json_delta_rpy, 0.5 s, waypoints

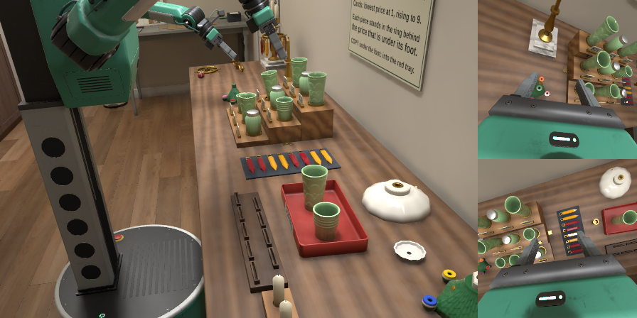R 546 -151 1075, 42 -3 -90, -9 -100 -1, 80. L 478 382 955, 66 -26 -70, -8 -96 27, 80. Base. Camera 296 -1222 1313, 10 89 -46, 99 -14 -6

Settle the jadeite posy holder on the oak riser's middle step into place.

{"right": {"position": {"x": -0.4, "y": 0.3, "z": 0.2}}, "left": {"position": {"x": 13.1, "y": -23.4, "z": 0.6}, "rotation": {"roll": 1.8, "pitch": 2.6, "yaw": 0.0}, "grip": 0.70}, "base": {"forward": -0.1, "left": -0.1, "turn_left": 0.0}}
